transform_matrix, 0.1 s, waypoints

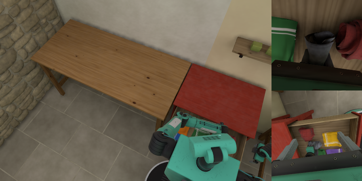R 391 -353 940, 17 0 -99, -99 0 -17, 108. L 499 -139 656, -1 -1 -100, 1 -100 1, 24. Base. Camera -273 174 2385, 45 27 -85, 47 -88 -4
right matrix: 0.000 -0.986 0.168 0.391 -1.000 0.000 -0.003 -0.353 0.003 -0.168 -0.986 0.940; gripper: 0.108
left matrix: 1.000 0.006 -0.006 0.499 0.006 -1.000 -0.006 -0.139 -0.006 0.006 -1.000 0.656; gripper: 0.024
base: 0.000 0.000 0.000

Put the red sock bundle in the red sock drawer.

right matrix: 0.000 -0.986 0.168 0.391 -1.000 0.000 -0.002 -0.354 0.002 -0.168 -0.986 0.940
left matrix: 1.000 0.008 -0.004 0.500 0.008 -1.000 -0.007 -0.139 -0.004 0.007 -1.000 0.651; gripper: 0.022
